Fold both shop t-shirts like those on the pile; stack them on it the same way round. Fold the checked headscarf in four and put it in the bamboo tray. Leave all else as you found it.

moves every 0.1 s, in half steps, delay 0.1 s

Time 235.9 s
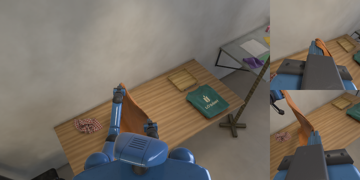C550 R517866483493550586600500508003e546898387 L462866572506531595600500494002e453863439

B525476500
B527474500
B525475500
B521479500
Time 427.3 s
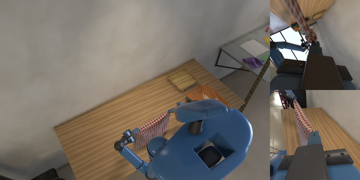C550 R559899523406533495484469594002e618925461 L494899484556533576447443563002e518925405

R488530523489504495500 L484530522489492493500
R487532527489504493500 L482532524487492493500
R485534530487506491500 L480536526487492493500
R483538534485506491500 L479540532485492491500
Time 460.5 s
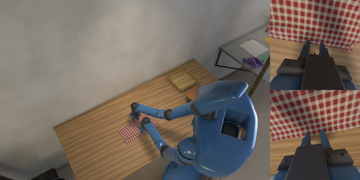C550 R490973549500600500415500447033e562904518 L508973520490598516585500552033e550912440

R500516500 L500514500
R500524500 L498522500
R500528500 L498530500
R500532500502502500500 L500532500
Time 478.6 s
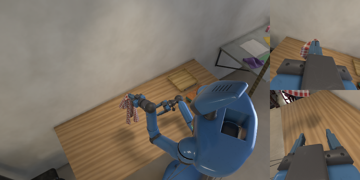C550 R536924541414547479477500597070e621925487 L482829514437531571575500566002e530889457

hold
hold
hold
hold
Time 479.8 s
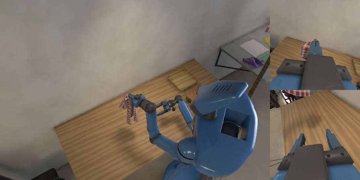C550 R536924541414548479476500597070e621925487 L482829514437531571575500566002e530889457

hold
hold
hold
hold
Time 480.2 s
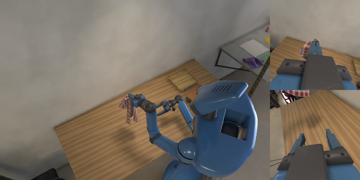C550 R536924541414548479476500597070e621925487 L482829514437531571575500566002e530889457

hold
hold
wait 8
R498498500494500503500 L500496500
R496496498490500503500 L500492500502502502500
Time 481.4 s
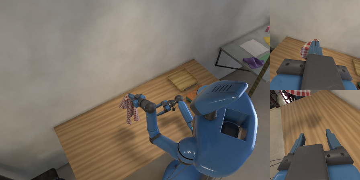C550 R536924541414548479476500597070e621925487 L482829514437531571575500566002e530889457

R494494499488500503500 L500490500
R494494499488500503500 L502490502
R494494501488498503500 L502488502502502500500
R494494501486498503500 L500488502
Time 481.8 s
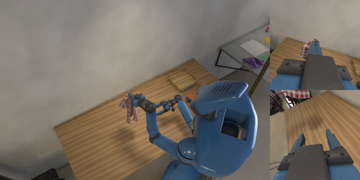C550 R534923541413544476476507597070e620925488 L482828514438530572576500565002e529888457

R492492499484500504500 L500488500502502500500
R490490499484500504500 L500486500502504502500
R490490499482500504500 L500484500
R490492499480500504497 L500484502
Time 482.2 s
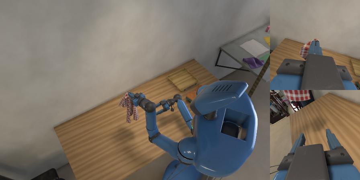C550 R532922541413538470475518595070e619925491 L482825514439529574577500564002e528886457

R490490499478498506500 L502482502502504502500
R488488499476498506500 L502482502
R488486497476500506500 L500480502502504502500
R486486497475500506500 L500480502502504500500
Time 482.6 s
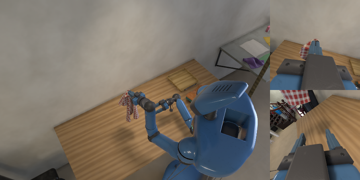C550 R530920541412530464474532591067e617925494 L482821515440527575578500562002e526884458

R484484498473498507500 L500478502502504502500
R484482498473498507500 L502476502502504502500
R483482496471500507500 L502476504504506502500
R483482496469500507500 L502476504504506502500
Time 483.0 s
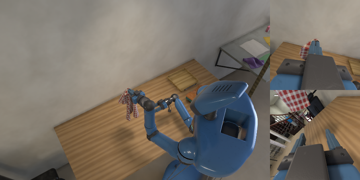C550 R526916540411517458471549582067e616925496 L482817515442526578580500560002e524880459

R482482496469498509500 L500474502502506502500
R482480496469498509497 L500472502502504502500
R482480496467498507497 L502474504504504502500
R482480496467498507500 L503474506504506502500
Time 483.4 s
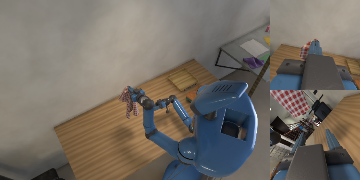C550 R522912539411501455467565568067e615925498 L482811516445523580583500556002e522876460

R481478494469494509500 L500474504502506502500
R481478494471488511500 L502474504502506502500
R479478494473486511500 L502474504504506502500
R479478494475486508500 L500474504504506502500
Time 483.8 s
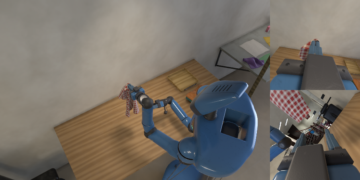C550 R518908538414484452459577549064e613925500 L483806517448521583585500553002e519873461

R481478494475486508500 L500476504502508502500
R483478494477486510500 L502476504502508502500
R483478492477486510500 L502478504502508502500
R483478494477486508497 L502480504504508502500
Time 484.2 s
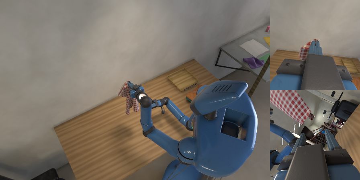C550 R514903537421469448449581528064e609925504 L483800518452519586587500548002e517869461

R483482494478488506500 L502480504504506502500
R485482493481490508500 L500480502502506500500
R487482493483490508500 L500482502502506500500
R487482493484490506500 L502484502502506502500
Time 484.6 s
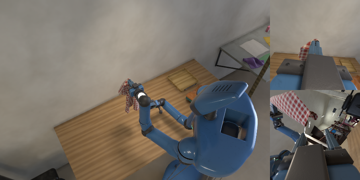C550 R510899535428455447442581509061e606924507 L483796519457516589590500544002e515866460

R487484495484490506500 L502486504502504502500
R489486495486492505500 L502486504502504502500
R489486495488492505500 L502488504502504500500
R491486495488492505500 L502488502502504500500
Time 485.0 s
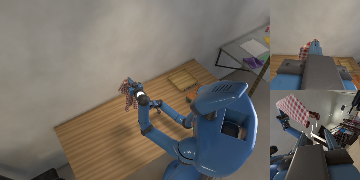C550 R507895534434446448439579496061e603923509 L483793520460515590591500541002e513864460

R491488495488494503500 L500488502500504502500
R492490497488496503500 L500490502500504502500
R492490497490494505500 L502490500502504500500
R494490497492494503500 L502492500
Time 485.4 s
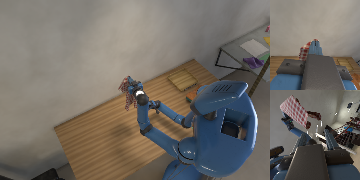C550 R505893533439439450437576486061e601923510 L484791521462514592592500538002e512862460

R496494498494498503500 L500494502
R500498498
R502498500500500500500
hold
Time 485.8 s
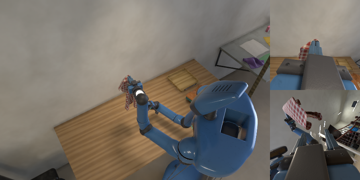C550 R504892533441436451436574481061e599922510 L483789521463514592593500537002e512861460

R500500500
hold
hold
L500500498
R500498498
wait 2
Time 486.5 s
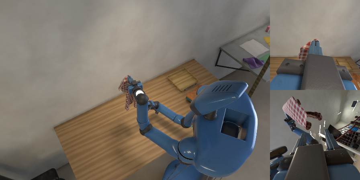C550 R504891533441436451436574481061e599922510 L483789521463513592593500537002e512861460

hold
R500500500
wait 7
R494494499500498500500
R488490499500494500500
R482486500500492500500
R478482498500492500500
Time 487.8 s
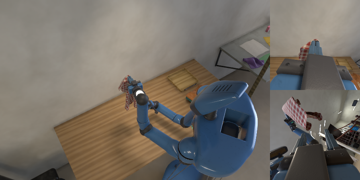C550 R503890533442436449436574480061e598922511 L484789521463513592593500537002e512861460

R476476498500488500500
R478470498500486500500
R482466500500488500500
R486464499500490500500
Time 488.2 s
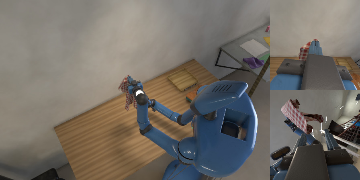C550 R497885532447436445438574474061e591920515 L483789521463513592593500537002e512861460

R490462499500494500500
R492462501
R496466500
R498472498
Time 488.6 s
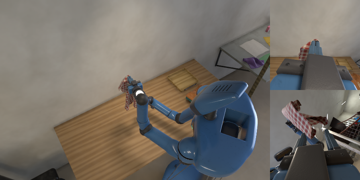C550 R495877532449436442440574471061e588918518 L483789521463513592593500537002e512861460

R500478500
R500480500
hold
hold
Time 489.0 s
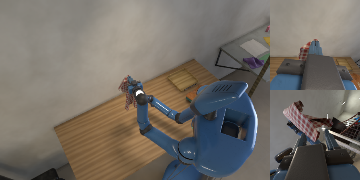C550 R494872532449436442439574471061e587917518 L483789521463513592593500537002e512861460

hold
R500498498500500500487
R500498498500500500475
R500500498
R498500498500500500463
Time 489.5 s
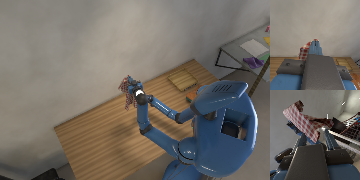C550 R494872532449436442439574471060e587917518 L483789521463513592593500537002e512861460

R498500496
R498498496500500500474
hold
R500500498500500500494
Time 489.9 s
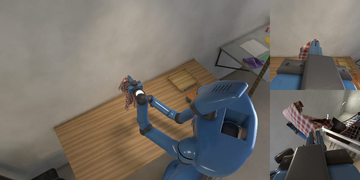C550 R494872532449436442440574471012e587917518 L483789521463513592593500537002e512861460

R500500496500500500488
hold
hold
R500500500
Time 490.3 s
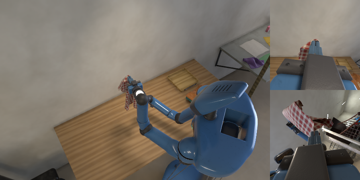C550 R493872531449436442440574471002e587917517 L483789521463513592593500537002e512861460

hold
hold
hold
hold
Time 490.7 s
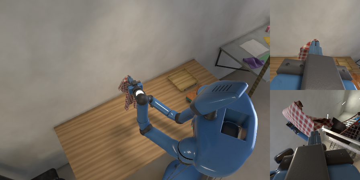C550 R493872531449436442440574471002e587917518 L483789521463513592593500537002e512861460

hold
hold
hold
hold
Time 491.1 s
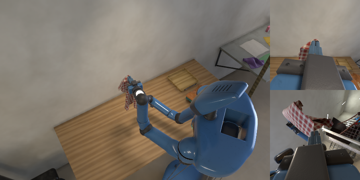C550 R493872531449436442440574471002e587917518 L483789521463513592593500537002e512861460

R500494498502498498500 L493502491500502500500
R500490498501496494500 L484504483
R500488498501496492500 L482506480498502500500
R500488498501496492500 L482508478
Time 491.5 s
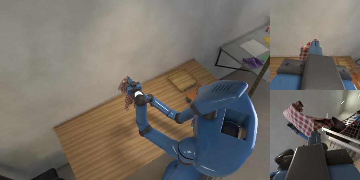C550 R493870531448438441442576470002e587917518 L481790519464514592593500536002e510861458

R500486498501496492500 L482510478
R502484498503496492500 L480510478500502498500
R502484498503494492500 L480510476
R500482498501494492500 L477512474498502500500
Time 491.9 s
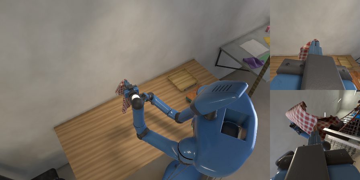C550 R493867531447442438448580470002e587917519 L477792514465515593594499535002e506863453

R498480496501494490500 L477514470498502500500
R499478494503494488500 L475516468498504498500
R499476492503494488500 L475518466
R499474490503494488500 L472520464498502500500
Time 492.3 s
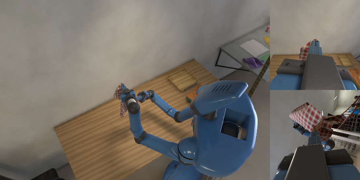C550 R493863530445448435456585469002e585916520 L471796507467516593594499534002e502865446

R499472490503492488500 L472522460498504500500
R499468490505492485500 L470524459498504500500
R497466488504492483500 L470528457498504498500
R497462486504492483500 L469530453498504498500
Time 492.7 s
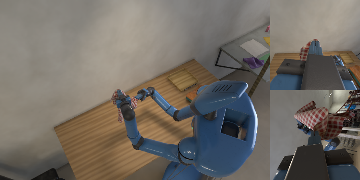C550 R493857528444456430467589469002e583915522 L465801498469518593595500531002e498869437

R496458484504490483500 L467534451496504498500
R496456482504490483500 L465536449496504500510
R494450480509492485500 L465540445496506500508
R492444477513494487500 L462542441494510499520
